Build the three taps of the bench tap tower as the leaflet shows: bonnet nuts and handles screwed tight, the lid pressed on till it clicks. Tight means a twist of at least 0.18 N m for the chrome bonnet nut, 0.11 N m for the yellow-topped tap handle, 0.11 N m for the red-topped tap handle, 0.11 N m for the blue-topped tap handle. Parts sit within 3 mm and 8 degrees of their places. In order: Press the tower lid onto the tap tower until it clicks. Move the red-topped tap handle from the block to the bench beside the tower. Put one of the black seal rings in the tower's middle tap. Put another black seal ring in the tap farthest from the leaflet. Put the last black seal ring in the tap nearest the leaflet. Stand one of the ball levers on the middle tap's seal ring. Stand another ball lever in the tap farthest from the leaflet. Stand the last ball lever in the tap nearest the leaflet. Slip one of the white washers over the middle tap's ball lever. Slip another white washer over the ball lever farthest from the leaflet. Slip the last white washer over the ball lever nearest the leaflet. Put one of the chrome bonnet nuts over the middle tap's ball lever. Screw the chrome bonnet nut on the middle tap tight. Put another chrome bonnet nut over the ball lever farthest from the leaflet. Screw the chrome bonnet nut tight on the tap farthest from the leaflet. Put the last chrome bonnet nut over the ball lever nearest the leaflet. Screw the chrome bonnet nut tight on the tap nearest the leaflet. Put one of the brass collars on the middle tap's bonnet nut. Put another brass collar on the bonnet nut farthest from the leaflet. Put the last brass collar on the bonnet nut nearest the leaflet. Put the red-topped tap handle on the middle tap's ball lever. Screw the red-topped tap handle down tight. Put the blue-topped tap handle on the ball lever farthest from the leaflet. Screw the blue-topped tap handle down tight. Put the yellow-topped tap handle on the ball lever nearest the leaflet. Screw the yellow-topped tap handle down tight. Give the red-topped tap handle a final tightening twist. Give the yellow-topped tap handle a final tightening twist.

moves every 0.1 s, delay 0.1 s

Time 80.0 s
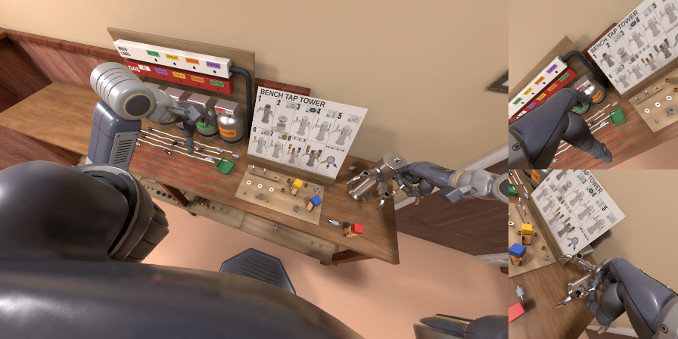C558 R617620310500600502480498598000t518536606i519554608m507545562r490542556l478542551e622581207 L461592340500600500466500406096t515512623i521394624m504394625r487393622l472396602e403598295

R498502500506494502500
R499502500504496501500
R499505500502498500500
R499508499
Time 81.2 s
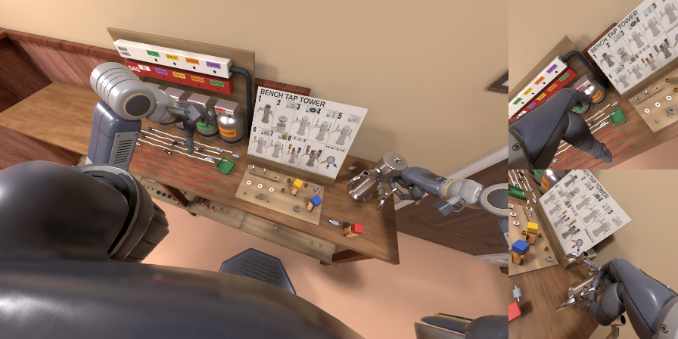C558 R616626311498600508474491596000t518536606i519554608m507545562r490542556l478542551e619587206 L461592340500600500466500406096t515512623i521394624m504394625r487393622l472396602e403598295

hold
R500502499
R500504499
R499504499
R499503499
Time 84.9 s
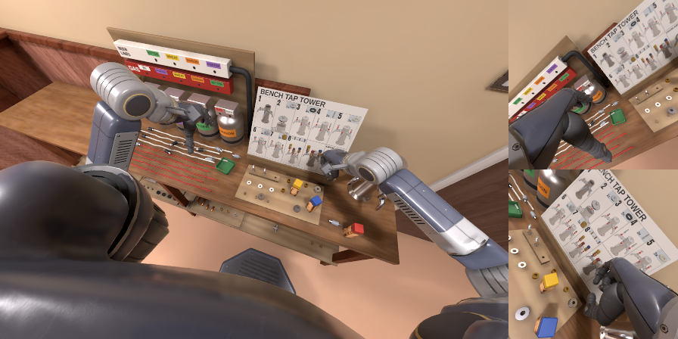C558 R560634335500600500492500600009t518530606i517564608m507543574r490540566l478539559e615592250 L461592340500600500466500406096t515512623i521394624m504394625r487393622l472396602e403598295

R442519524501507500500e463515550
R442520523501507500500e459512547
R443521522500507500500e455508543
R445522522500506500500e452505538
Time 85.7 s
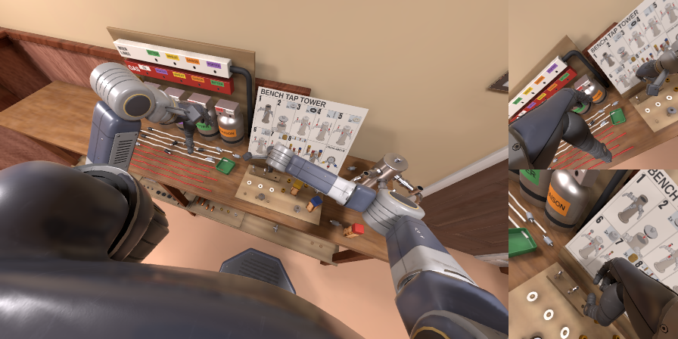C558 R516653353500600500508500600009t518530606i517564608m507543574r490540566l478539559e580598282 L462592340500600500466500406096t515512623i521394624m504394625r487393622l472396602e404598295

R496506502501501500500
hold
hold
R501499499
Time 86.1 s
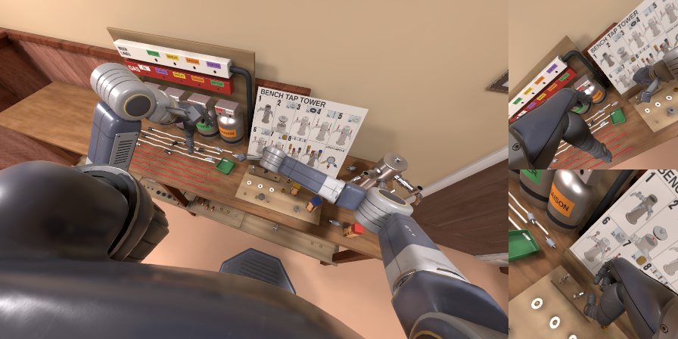C558 R515655354500600500508500600009t518530606i517564608m507543574r490540566l478539559e578598283 L462592340500600500466500406096t515512623i521394624m504394625r487393622l472396602e404598295

R501501499
R501510499
R501518498
R500520498
R501518498
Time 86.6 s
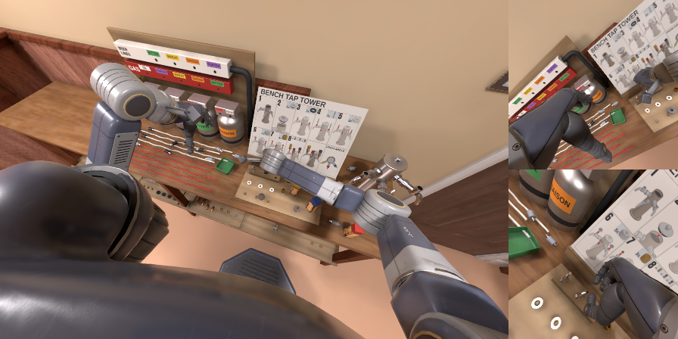C558 R515660354500600500508500600009t518530606i517564608m507543574r490540566l478539559e577601281 L462592340500600500466500406096t515512623i521394624m504394625r487393622l472396602e404598295

R501513499
R500509499
R500504499
hold
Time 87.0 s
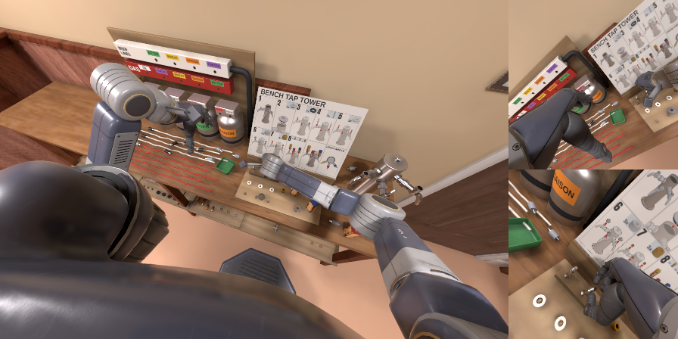C558 R515666354500600500508500600009t518530606i517564608m507543574r490540566l478539559e576602280 L462592340500600500466500406096t515512623i521394624m504394625r487393622l472396602e404598295

hold
R500499498t500505501i501495500
hold
R500499498t500504500i501494500
Ri500494500
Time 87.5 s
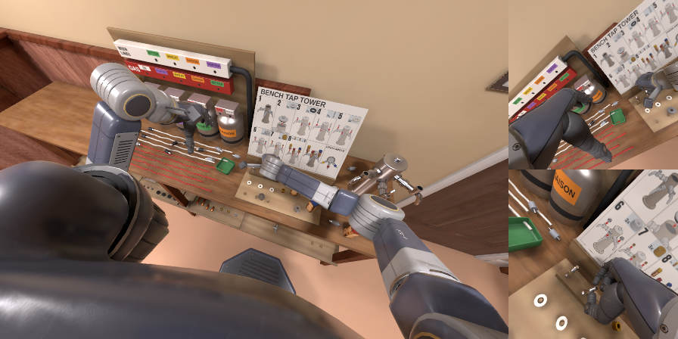C558 R515666354500600500508500600003t518534607i518560608m507543574r490540566l478539559e576603280 L462592340500600500466500406096t515512623i521394624m504394625r487393622l472396602e404598295

Ri500495500
Rt500501500i501494500
Ri500499499
Rt500501499i500498498
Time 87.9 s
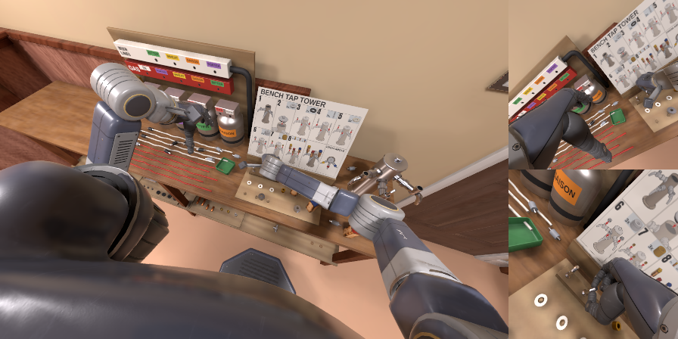C558 R515666354500600500508500600000t517535607i519554609m507543574r490540566l478539559e576603280 L462592340500600500466500406096t515512623i521394624m504394625r487393622l472396602e404598295

Rt501504497i501496496m500500497r500500497l500501498
Rt501506496i502493496l501500497
Ri501494497m500500497r500500497l501501497
Ri501493497m500500497r500500497l501501498
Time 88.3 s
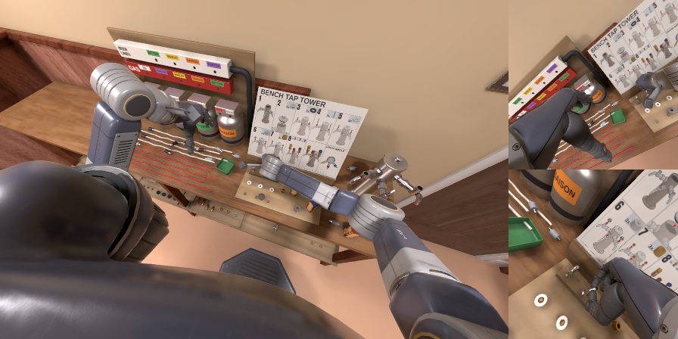C558 R515666354500600500508500600000t518536605i520554607m507543571r490540563l479539557e576603280 L462592340500600500466500406096t515512623i521394624m504394625r487393622l472396602e404598295

R500496499t500506498m500500497l501501498e502496503
R500492498m500500497r500500497l500500498
R501484498m500500497l500500498
R502476498m500500497r500501497l500500498
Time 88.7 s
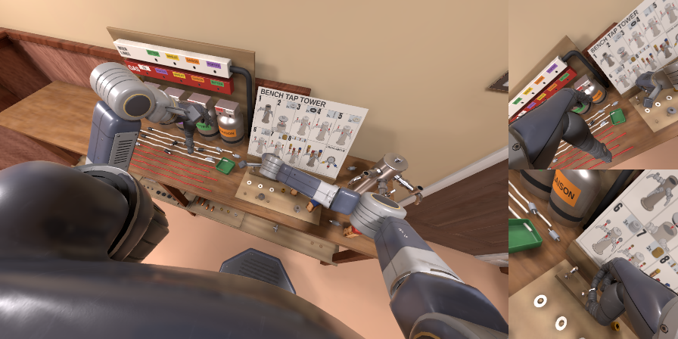C558 R515663354500600500509499600000t518536606i519554608m507544568r490540560l479540554e577601281 L462592340500600500466500406096t515512623i521394624m504394625r487393622l472396602e404597295

R507463497500502501500
R515452495500504500500t501506497m500500497r500501498l500501498e517486503
R527449490499505500500e524484500
R538451487499506500500e529487494
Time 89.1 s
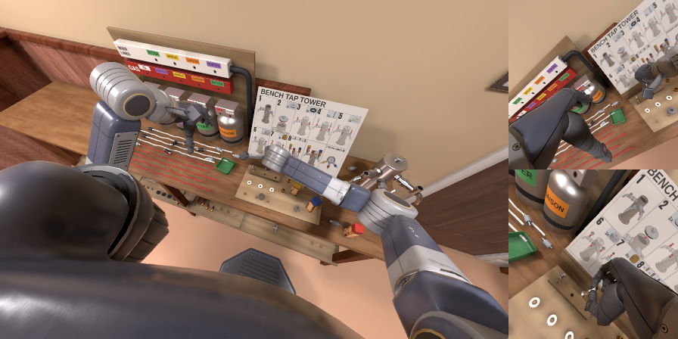C558 R519646352500600501512499599000t518536606i519554608m507544564r490541557l478541552e585596281 L462592340500600500466500406096t515512623i521394624m504394625r487393622l472396602e404598295

R546456485500508500500m500501499r500501499l500501499e532490488
R550462483500508500500e533492483
R553466482499508500500e532493479
R555470481499509500500e531494476
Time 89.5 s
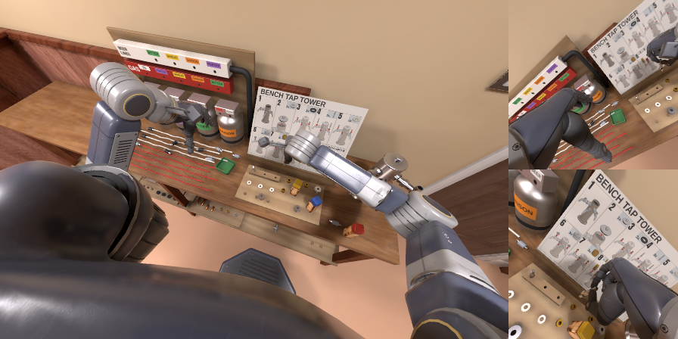C558 R539628346499600501523499597000t518536606i519554608m507544563r490542556l478542551e599593274 L462592340500600500466500406096t515512623i521394624m504394625r487393622l472396602e403597295

R557473480499510500500e530494473
R558476480499510499500e528495470
R559479480500510499500e525495468
R559481480500510500500e524496465
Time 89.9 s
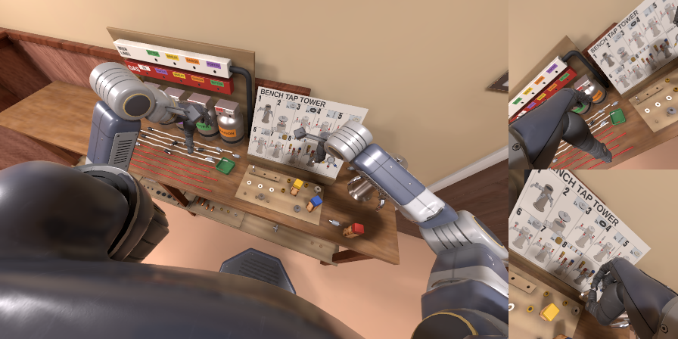C558 R564617337500600501537500593000t518536606i519554608m507545563r490542556l478542551e611591260 L461592340500600500466500406096t515512623i521394624m504394625r487393622l472396602e403598295

R560483480499510500500e521496465
R560485480499510500500e517496465
R560487479500509500500e514497463
R560488479500509500500e512497464
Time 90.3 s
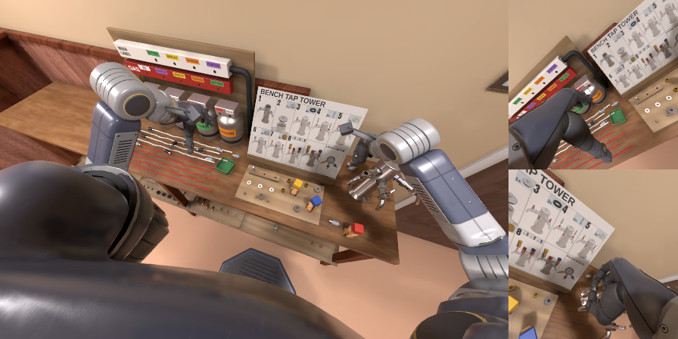C558 R590610329499600500551500586000t518536606i519554608m507545563r490542556l478542551e619590244 L461592340500600500466500406096t515512623i521394624m504394625r487393622l472396602e403598295

R560490479500509499500e509497466
R560492479500508499500e506497468
R561496479500507500500e503498469
R560500480500507500500e501500473
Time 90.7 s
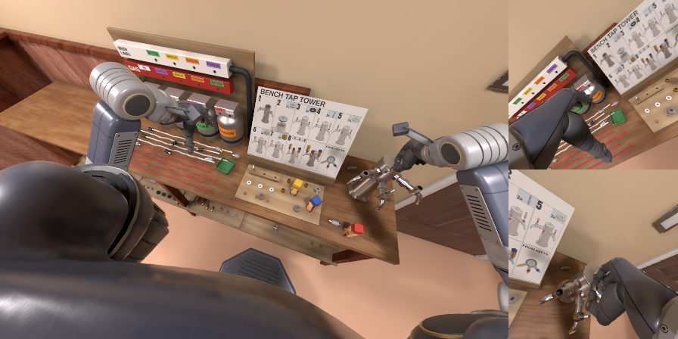C558 R617606320500600500561500579000t518536606i519554608m507545563r490542556l478542551e621588229 L461592340500600500466500406096t515512623i521394624m504394625r487393622l472396602e403597295

R553506481500506500500e499502477
R544511484500505499500e497504482
R528513490500503499500
R513512495
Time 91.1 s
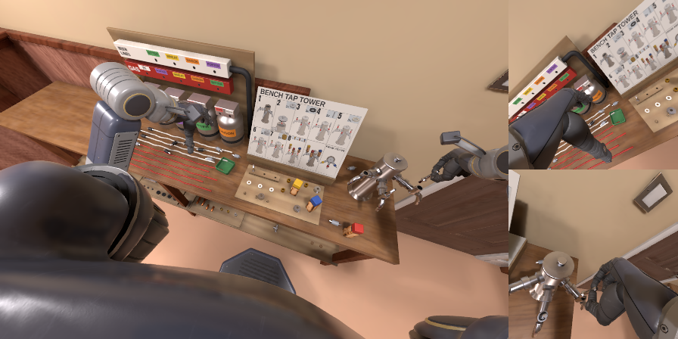C558 R639609313500600500568500574000t518536606i519554608m507545563r490542556l478542551e620590220 L461592340500600500466500406096t515512623i521394624m504394625r487393622l472396602e403598295

R504507497
hold
hold
R499499500500501500500
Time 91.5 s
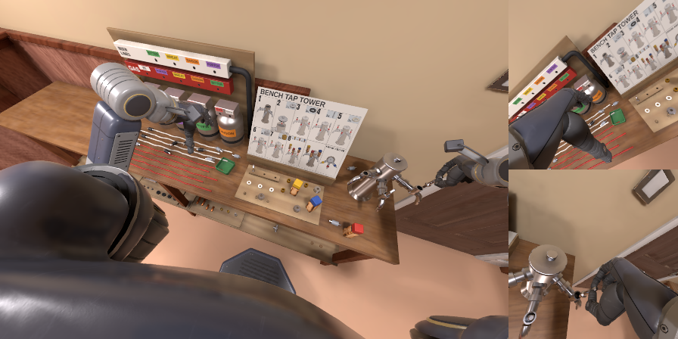C558 R641612312500600500568500574000t518536606i519554608m507545563r490542556l478542551e619591219 L461592340500600500466500406096t515512623i521394624m504394625r487393622l472396602e403598295

hold
hold
R498501499503499496500
R497503499505499493500
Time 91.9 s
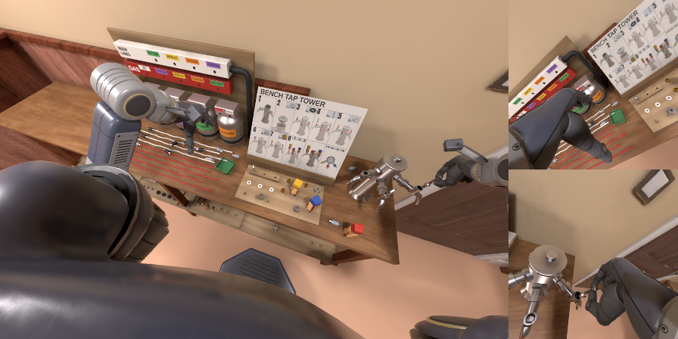C558 R641612312501600501568499573000t518536606i519554608m507545563r490542556l478542551e619592219 L461592340500600500466500406096t515512623i521394624m504394625r487393622l472396602e403598295

R498506499504499495500
R499509499
R499509500
R499508500
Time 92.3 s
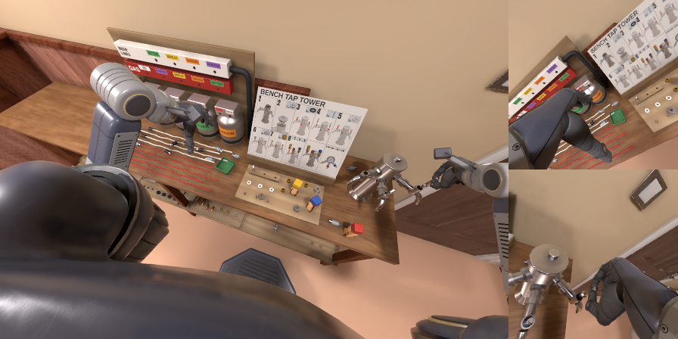C558 R640616312507600505567492574000t518536606i519554608m507545563r490542556l478542551e616596217 L461592340500600500466500406096t515512623i521394624m504394625r487393622l472396602e403598295

R499506499
R500504498
R500503499
R500502499
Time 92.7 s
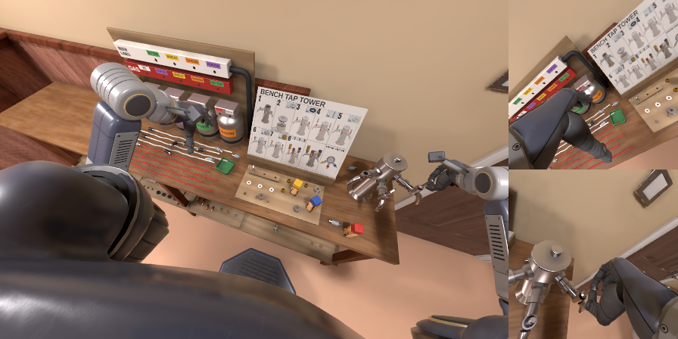C558 R640618312507600505567492574000t518536606i519554608m507545563r490542556l478542551e615597216 L461592340500600500466500406096t515512623i521394624m504394625r487393622l472396602e403598295

R499501499
hold
hold
hold
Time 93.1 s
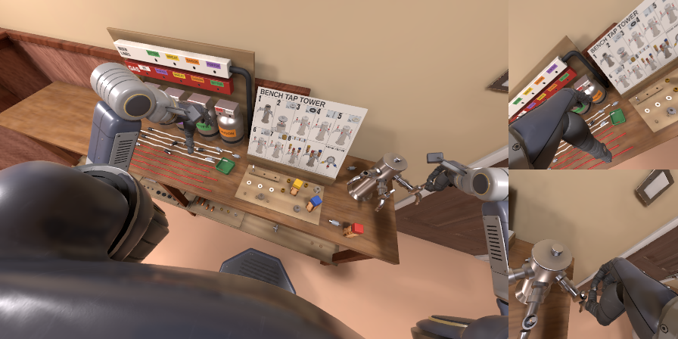C558 R640619312507600505567492574000t518536606i519554608m507545563r490542556l478542551e615598216 L461592340500600500466500406096t515512623i521394624m504394625r487393622l472396602e403598295

R500502499t502506497r499501499
R500504499
R500504499
R499503499e501498499
hold
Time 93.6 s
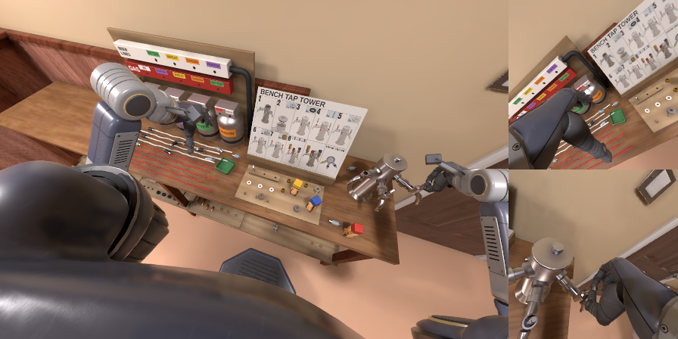C558 R640621312507600505567492574000t518536606i519554608m507545563r490543556l478542551e615598216 L461592340500600500466500406096t515512623i521394624m504394625r487393622l472396602e403598295

hold
hold
hold
Rt501503498i500497498
Rt500501500i500499500
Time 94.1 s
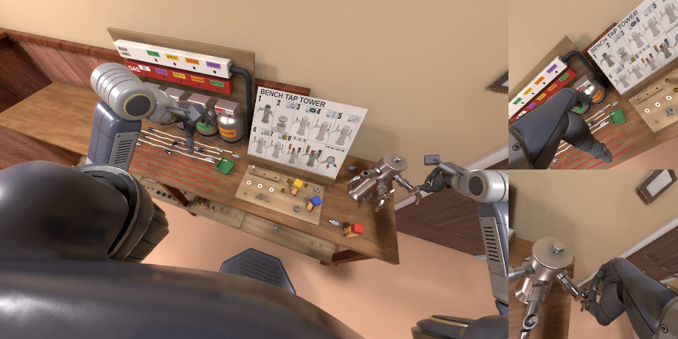C558 R640621312507600505567492574000t519536606i519554608m507545563r489543556l478542551e615598216 L461592340500600500466500406096t515512623i521394624m504394625r487393622l472396602e403598295

Rt500498500i500502500
Rt500497500i500503500
Rt500496501i500504499
Rt499493501i499509500m500499503r500499502l500499501
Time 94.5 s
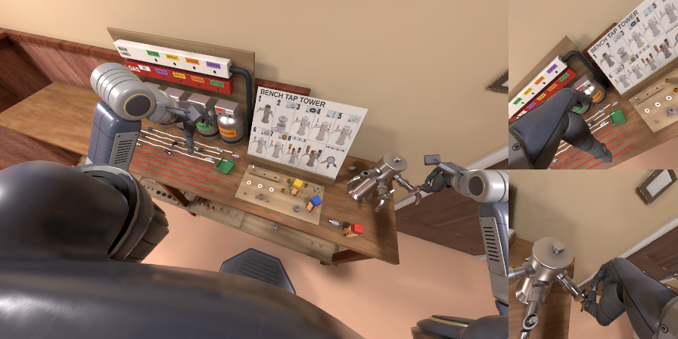C558 R640621312507600505567492574002t519533606i519556608m507545563r489543556l478542551e615598216 L461592340500600500466500406096t515512623i521394624m504394625r487393622l472396602e403598295

Rt499497500m500499506r501497503l501498505
Ri499505500m500500506r500499505l500499503
Rm499500506r500499503l501498506
Rm499500506r500501505
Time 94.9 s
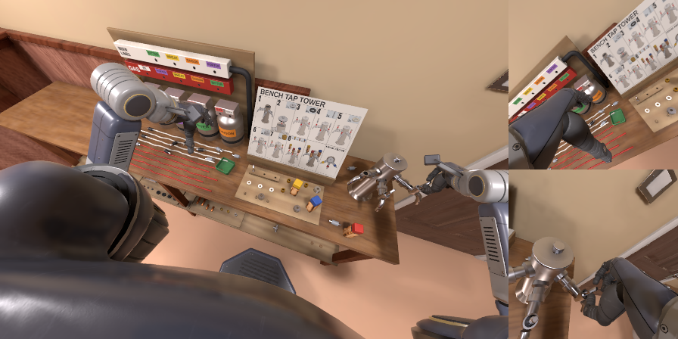C558 R640621312507600505567492574009t518530606i518564608m507544569r490541560l478540554e615598216 L461592340500600500466500406096t515512623i521394624m504394625r487393622l472396602e403598295

Rr500499505
Rr500499504l500500502
Rr500500502
Rr500500501
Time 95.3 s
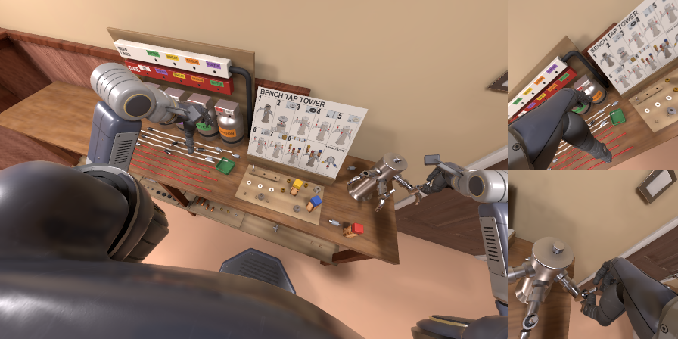C558 R640621312507600505567492574009t518530606i518564608m506543574r490540565l478539559e615598216 L461592340500600500466500406096t515512623i521394624m504394625r487393622l472396602e403598295

Rr500500501
R500496499498500502500
R501488500496500505500
R497481502496500506500
R489478503498499503500
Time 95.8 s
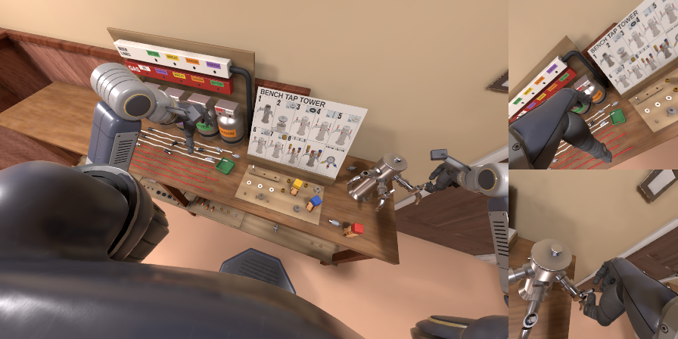C558 R640616313501600501567499574009t518530606i518564608m506543574r490540566l478539559e618594219 L461592340500600500466500406096t515512623i521394624m504394625r487393622l472396602e403598295

R474483507499498501500
R457492513500497500500e503497517
R444501518500495500500e500501522
R438507519500494500500e497505527
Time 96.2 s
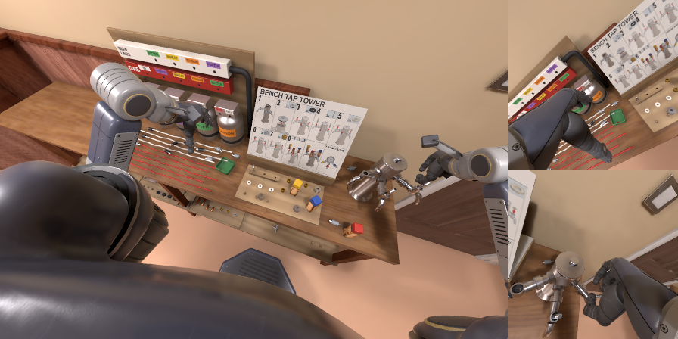C558 R623613318500600500563500577009t518530606i518564608m506543574r490540566l478539559e619592226 L461592340500600500466500406096t515512623i521394624m504394625r487393622l472396602e403598295

R436511520500493500500e494507531
R437514520500493500500e492507533
R437516520500492500500e489507535
R437517520500491501500e487507536
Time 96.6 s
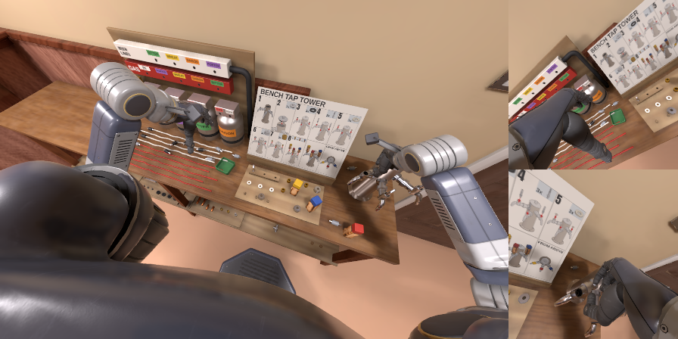C558 R595619328500600500555500584009t518530606i518564608m506543574r490540566l478539559e616595240 L461592340500600500466500406096t515512623i521394624m504394625r487393622l472396602e403598295

R438517519500491500500e484506537
R438518519500492500500e481505538
R438519519501492500500e478505537
R439519519501491500500e475504536
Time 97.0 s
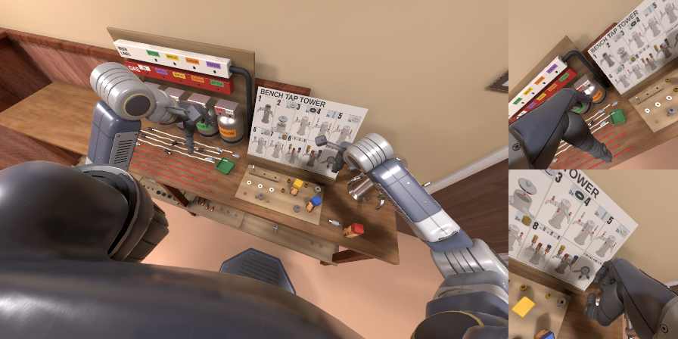C558 R568627337500600500543500590009t518530606i518564608m506543574r490540566l478539559e608597257 L461592340500600500466500406096t515512623i521394624m504394625r487393622l472396602e403598295

R439520519500491501500e472503535
R439521519500491501500e469502534
R440521519501492500500e466501533
R440521519501492500500e463500531
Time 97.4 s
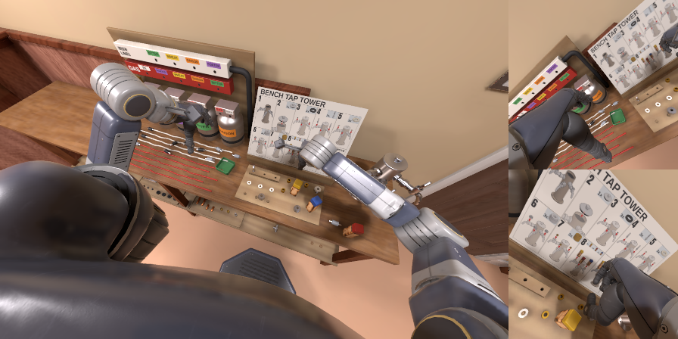C558 R540636346500600499531500595009t518530606i518564608m506543574r490540566l478539559e594598273 L461592340500600500466500406096t515512623i521394624m504394625r487393622l472396602e403598295

R441522519501492501500e460499528
R441523519501493501500e456497526
R444524518501494500500e455496523
R450523516501496500500e456496518
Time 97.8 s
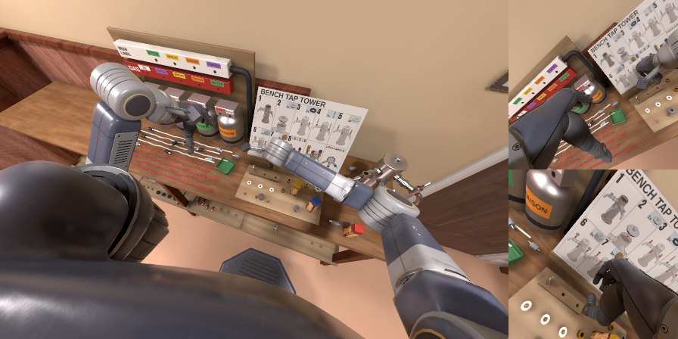C558 R514647355501600499520500598009t518530606i518564608m506543574r490540566l478539559e575597285 L461592340500600500466500406096t515512623i521394624m504394625r487393622l472396602e404598295

R462520513501497501500
R477515508501498501500
R490509503
hold
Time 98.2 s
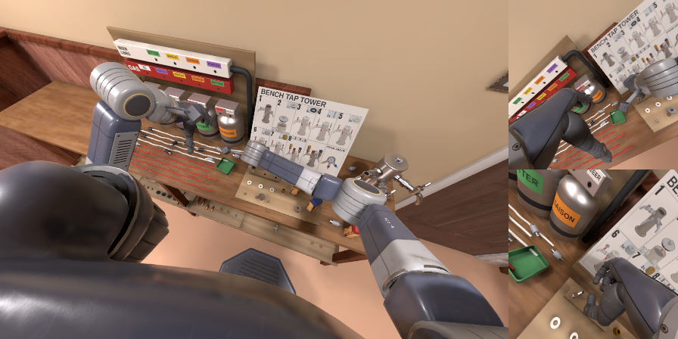C558 R502654359501600500517500598009t518530606i518564608m506543574r490540566l478539559e564596288 L462592340500600500466500406096t515512623i521394624m504394625r487393622l472396602e404597295

hold
hold
hold
R501510499
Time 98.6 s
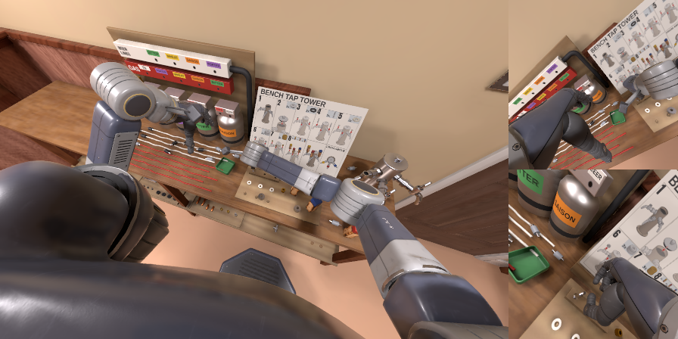C558 R502654359500600500517500598009t518530606i518564608m506543574r490540566l478539559e563596288 L462592340500600500466500406096t515512623i521394624m504394625r487393622l472396602e404597295

R501519499
R501520499
R501517499
R500513498
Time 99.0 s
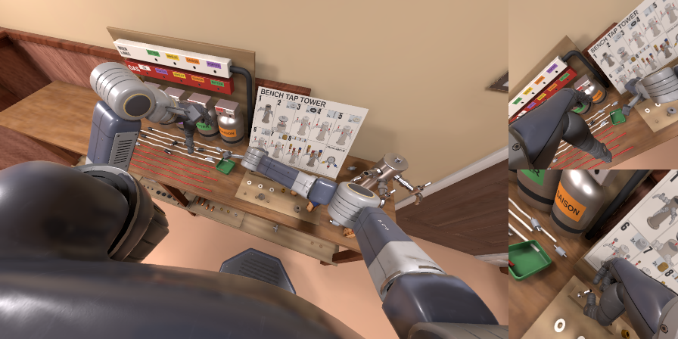C558 R502663359500600500517500598009t518530606i518564608m506543574r490540566l478539559e562599286 L462592340500600500466500406096t515512623i521394624m504394625r487393622l472396602e404597295

R500509498
R501504499
R501501499
hold
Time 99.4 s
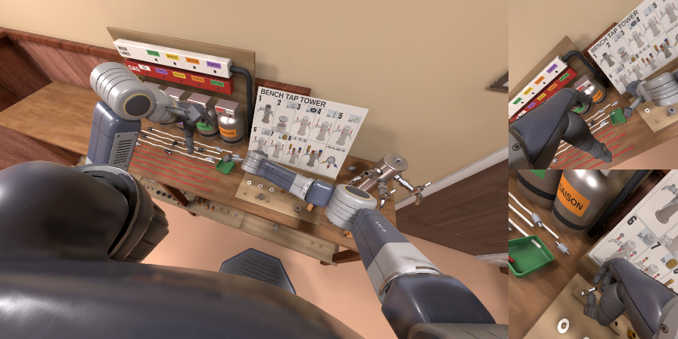C558 R502666359500600500517500598009t518530606i518564608m506543574r490540566l478539559e561600286 L462592340500600500466500406096t515512623i521394624m504394625r487393622l472396602e404597295

hold
Rt500504500i500496500
R500499498t500505500i500495500
Ri500495500
Ri501495500
Ri501495500
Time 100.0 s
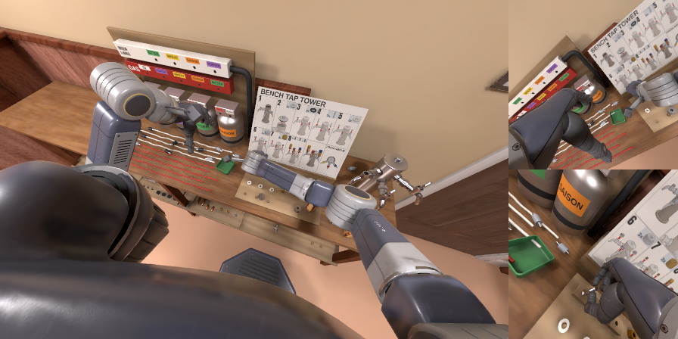C558 R502666359500600500517500598002t518534606i518560608m506543574r490540566l478539559e561600286 L462592340500600500466500406096t515512623i521394624m504394625r487393622l472396602e404597295

Rt500501500i501495500
Rt500502500i500495499
Rt500501500i500495499
Rt500501499i500498498r500500499
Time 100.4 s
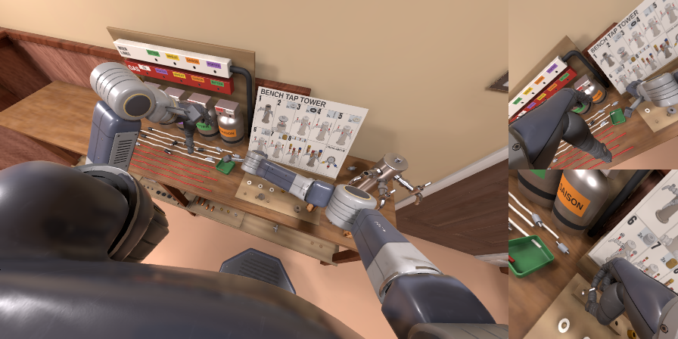C558 R502666359500600500517500598000t518535606i519555608m506543574r490540566l478539559e561600286 L462592340500600500466500406096t515512623i521394624m504394625r487393622l472396602e404597295

Rt501504497i501496497m500500497r500500497l501500498
Rt501506496i501494496
Rm500500497r500500497l501501497
R500496499t500506498i501493497m500500497r500500497
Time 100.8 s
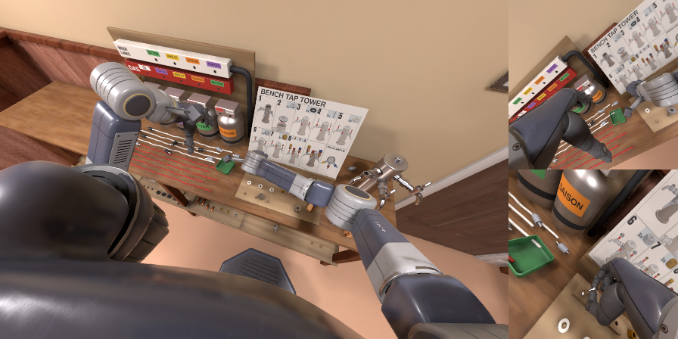C558 R502666359500600500517500598000t518536605i519554607m506544571r490540563l479539557e561600286 L462592340500600500466500406096t515512623i521394624m504394625r487393622l472396602e404597295

R500491498m500500497r500500497l501501498e503495503
R501482498m500500497r500500497l500500498e506493504
R504474497500499500500t501507497m500500497r500500497l500500498e510493503
R516466494500497500500e524494500
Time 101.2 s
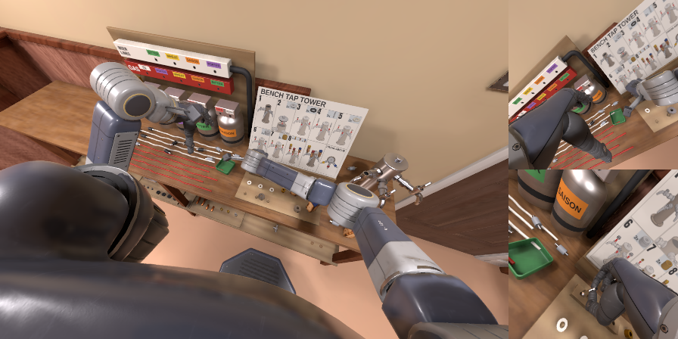C558 R502660359500600500517500599000t517536606i519554608m506544568r490540560l479540555e564598287 L462592340500600500466500406096t515512623i521394624m504394625r487393622l472396602e404597295

R531462490500494500500m500500497r500501497l500501498e539496494
R544462486499492500500e550497487
R552463483499491500500e554497480
R556466481500489500500m500501498r500501499l500501498e555496473
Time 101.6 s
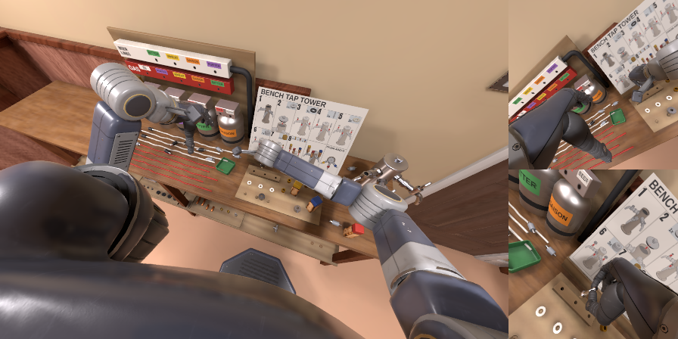C558 R517644354500600500508500600000t517536606i519554608m506544564r490541557l478541552e584597281 L462592340500600500466500406096t515512623i521394624m504394625r487393622l472396602e404598295

R557468481500488500500e553493469
R557470481499487500500e549491466
R558472480499486500500r499502499e545489462
R560473481499486500500e541487459
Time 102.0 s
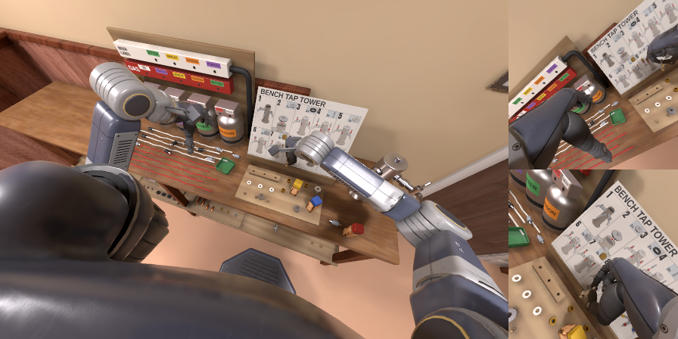C558 R541631346500600501489499599000t517536606i519554608m506545563r490542556l478542551e606593266 L461592340500600500466500406096t515512623i521394624m504394625r487393622l472396602e403597295

R560474480499487500500e535486458
R560475480500487500500e529486458
R561476480500487500500e524487459
R561478481499488500500e519488463
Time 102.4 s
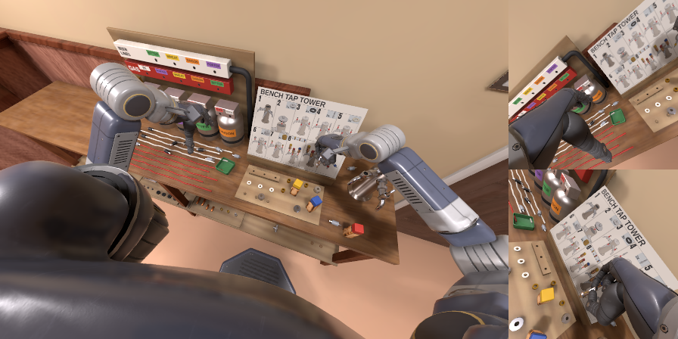C558 R568620337500600501469499595000t517536606i519554608m506545563r490543556l478542550e619588247 L461592340500600500466500406096t515512623i521394624m504394625r487393622l472396602e403598295

R561479481499490500500e513490469
R556483482500492500500e509492473
R548489484500493500500e506494479
R534495488e503497488
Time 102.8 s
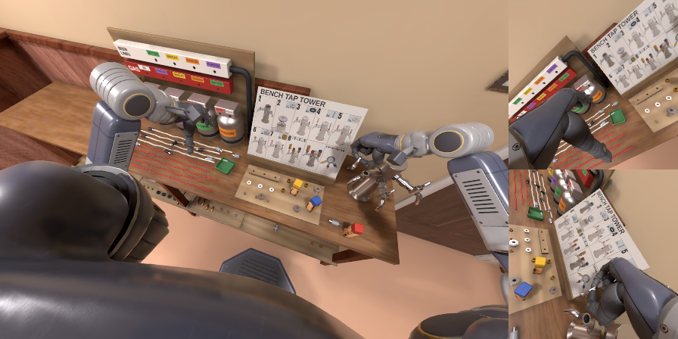C558 R593612330500600501456499590000t517536606i519554608m506545563r490543556l478542550e623584234 L461592340500600500466500406096t515512623i521394624m504394625r487393622l472396602e403598295

R520501493499498500500e501499494
R509502497
hold
hold
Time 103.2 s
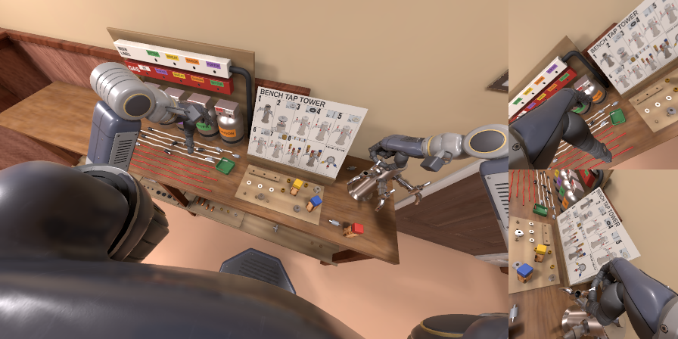C558 R601612327499600500453500588000t517536606i519554608m506545563r490543556l478542550e623584232 L461592340500600500466500406096t515512623i521394624m504394625r487393622l472396602e403598295

hold
hold
R498501499503498501500
R498503499506497502500
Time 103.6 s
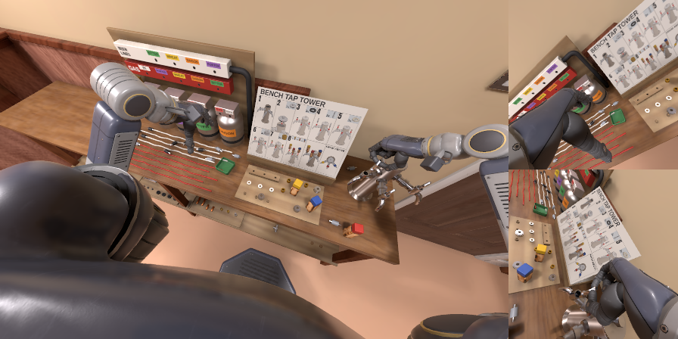C558 R600612327499600501452498588000t517536606i519554608m506545563r490543556l478542550e623585232 L461592340500600500466500406096t515512623i521394624m504394625r487393622l472396602e403598295

R498503499506498503500
R499502499504499502500
R499505499
R499508499
